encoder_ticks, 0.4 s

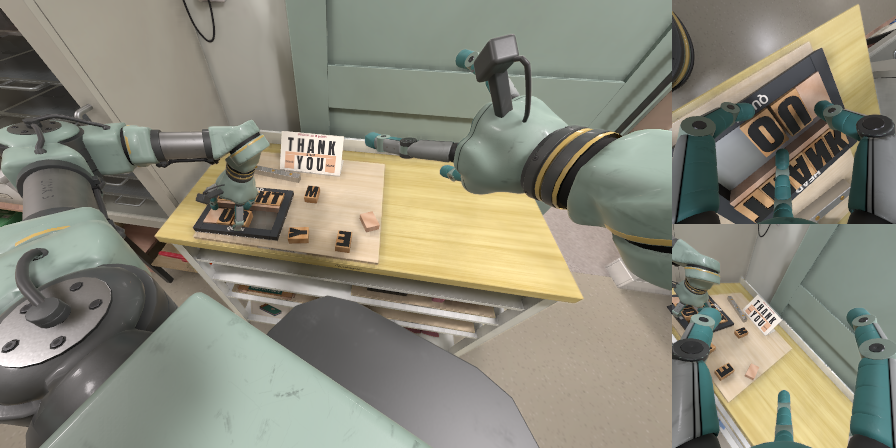R joints 115 28 -89 142 57 -70 -159, 413 81 379, 60 74 -29, 78 -63 0, 142, tips 0 -82 147, 71 41 147, -71 41 147. L joints 84 77 -97 116 -152 127 107, 339 505 55, -18 37 -91, -34 84 41, 74, tips 0 46 146, 37 -24 146, -37 -24 146. Torso joints 316. Base. Camera 91 40 546, 55 32 -77, 50 -87 0
3359,2367,1030,3663,2697,1249,236,142,0,-82,147,71,41,147,-71,41,147,3004,2928,950,3372,316,3493,3264,74,0,46,146,37,-24,146,-37,-24,146,316,0,0,2048

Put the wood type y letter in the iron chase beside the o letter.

3359,2367,1030,3663,2697,1249,236,142,0,-82,147,71,41,147,-71,41,147,3051,2934,948,3394,300,3545,3200,77,0,47,146,41,-24,147,-41,-23,146,316,0,0,2048
